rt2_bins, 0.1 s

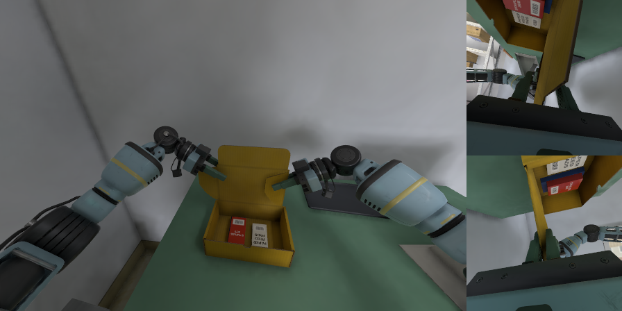R 626 -86 174, 1 87 -50, -100 1 -1, 8. L 632 89 207, -1 -86 -51, 100 -1 0, 44. Base. Camera 205 10 499, 88 10 -47, 11 -99 0

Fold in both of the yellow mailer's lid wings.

0 128 128 128 128 128 128 254 128 133 131 133 129 128 154 128 128 128
